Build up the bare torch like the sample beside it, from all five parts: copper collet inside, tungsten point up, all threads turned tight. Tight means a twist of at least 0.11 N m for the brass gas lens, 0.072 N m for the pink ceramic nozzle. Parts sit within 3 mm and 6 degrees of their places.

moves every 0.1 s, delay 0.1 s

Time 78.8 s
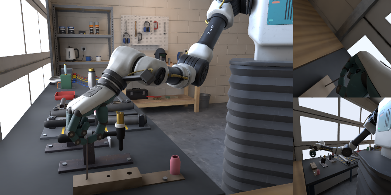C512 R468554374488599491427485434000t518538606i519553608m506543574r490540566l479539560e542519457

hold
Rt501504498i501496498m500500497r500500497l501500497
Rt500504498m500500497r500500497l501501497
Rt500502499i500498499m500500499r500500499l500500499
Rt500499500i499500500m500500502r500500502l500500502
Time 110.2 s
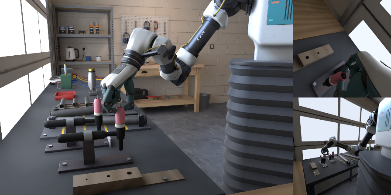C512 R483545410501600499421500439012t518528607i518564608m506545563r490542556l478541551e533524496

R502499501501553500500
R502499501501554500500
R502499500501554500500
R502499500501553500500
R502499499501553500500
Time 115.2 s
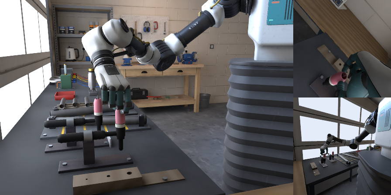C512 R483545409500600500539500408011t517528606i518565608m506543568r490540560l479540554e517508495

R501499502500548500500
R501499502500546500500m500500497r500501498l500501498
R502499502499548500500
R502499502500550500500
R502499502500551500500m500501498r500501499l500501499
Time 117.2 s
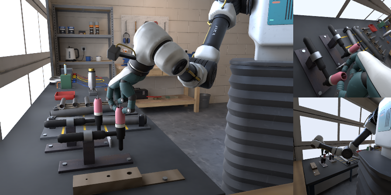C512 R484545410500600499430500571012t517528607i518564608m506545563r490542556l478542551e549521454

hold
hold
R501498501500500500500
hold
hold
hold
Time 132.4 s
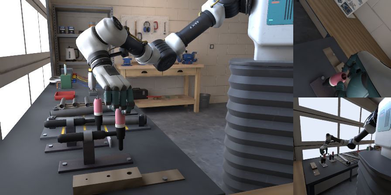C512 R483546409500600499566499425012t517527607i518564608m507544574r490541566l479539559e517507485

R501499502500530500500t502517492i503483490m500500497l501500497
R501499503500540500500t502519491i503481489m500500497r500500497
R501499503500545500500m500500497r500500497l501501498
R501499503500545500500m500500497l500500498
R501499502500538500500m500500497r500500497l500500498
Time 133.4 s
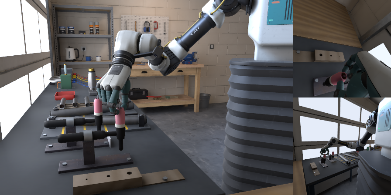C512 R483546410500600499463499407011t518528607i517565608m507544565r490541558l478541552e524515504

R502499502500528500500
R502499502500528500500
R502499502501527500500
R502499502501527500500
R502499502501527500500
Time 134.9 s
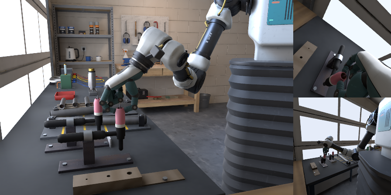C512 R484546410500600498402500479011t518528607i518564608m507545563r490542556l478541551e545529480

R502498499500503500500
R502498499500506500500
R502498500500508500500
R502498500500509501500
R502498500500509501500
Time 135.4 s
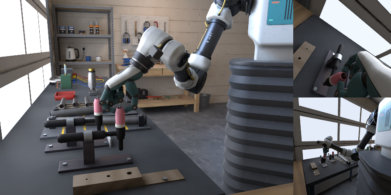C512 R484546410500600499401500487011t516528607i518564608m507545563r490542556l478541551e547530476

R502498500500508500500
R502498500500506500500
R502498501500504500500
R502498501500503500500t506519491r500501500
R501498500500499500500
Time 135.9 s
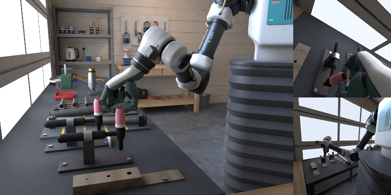C512 R484546410500600499400500498011t514528607i518564608m507545563r490542556l478541551e548529474

hold
hold
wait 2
Rt504512495i502488494
Rt501502499i500498499
R502498500t500498500i500502500
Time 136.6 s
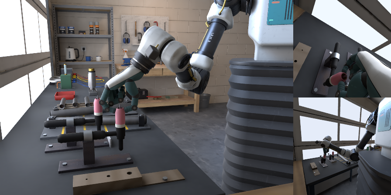C512 R484546410500600499400500496011t515528607i518564609m507545563r490543556l478541551e548529474

Rt499496501i499504500
Rt499491500i499509500m500500502r500499501l500499501
Rt499490500i498512499m500499506r500498504l500499504
Rt501493499i499508499r500499503l500499503
Rm500500506r500499507l501498503
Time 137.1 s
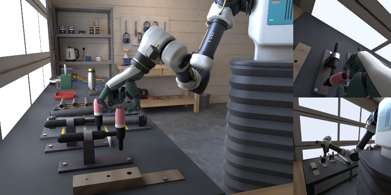C512 R484546410500600499400500497028t514518607i516576608m507544568r490541559l478540554e548529474

Rt502499500m500500506l501498503
Rt501500500l501499503
R501495501r500500502
R501488501l500500502
R501478500r500500501
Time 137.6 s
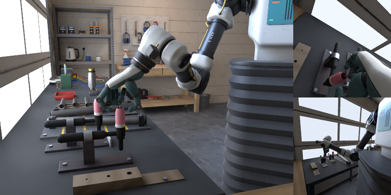C512 R484545410500600499400500497028t516517607i516577608m507544574r490541565l479539558e548529474

R501469500
R505464499
R513462495501500500500l500501501
R522466492
R529475489
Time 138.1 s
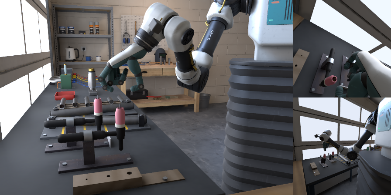C512 R487529409500600499400500497028t516517607i516577608m507544574r490541566l478539559e546526468

R530486488
R526492490
R519494494
hold
R503498499
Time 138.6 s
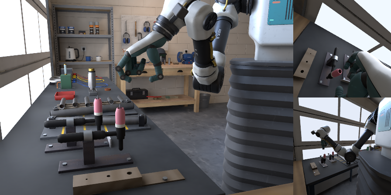C512 R499523404500600499400500497028t516517607i516577608m507544574r490541566l478539560e557526457

R501499500
hold
hold
hold
hold
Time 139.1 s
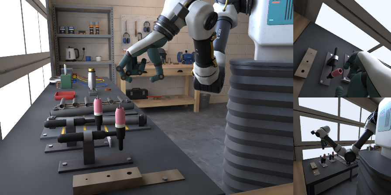C512 R499524404500600500400500497028t516517607i516577608m507544574r490541566l478539560e557526456

R502498501
hold
hold
hold
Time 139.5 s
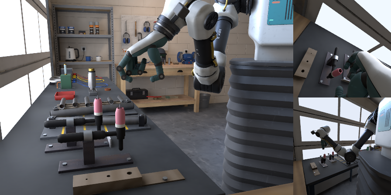C512 R499524404500600500400500497028t516517607i516577608m507544574r490541566l478539560e557526456

hold
hold
hold
R501498501
done
